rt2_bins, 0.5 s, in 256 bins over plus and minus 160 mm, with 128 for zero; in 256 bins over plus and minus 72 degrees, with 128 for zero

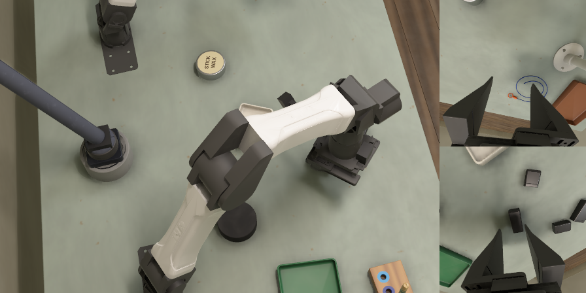R 406 -120 48, -1 0 -100, 70 72 0, 46. L 398 294 122, -2 -1 -100, -4 100 -1, 75. Camera 177 -701 1324, 3 45 -89, 97 -21 -7

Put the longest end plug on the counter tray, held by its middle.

0 129 128 125 128 128 127 99 128 128 128 128 128 128 0
